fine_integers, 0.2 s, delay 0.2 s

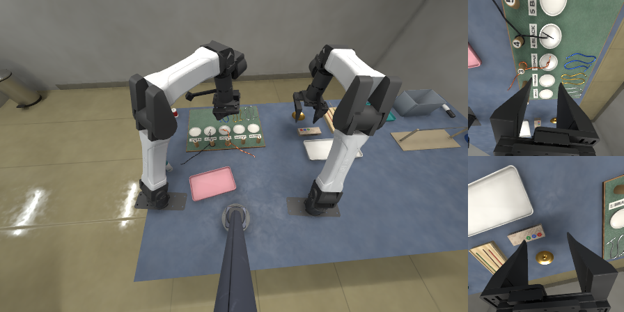R 401 -292 110, -5 4 -100, 0 100 4, 75. L 399 88 140, 10 -8 -99, 99 -3 10, 50. Camera -93 3 620, 51 2 -86, 4 -100 0
40070,-29187,11023,-25,-30960,-572,7500,39865,8813,13968,21720,20922,226,4975

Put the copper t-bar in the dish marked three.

40068,-29172,11016,-18,-30958,-572,7500,39083,9065,14375,21905,20989,177,4964
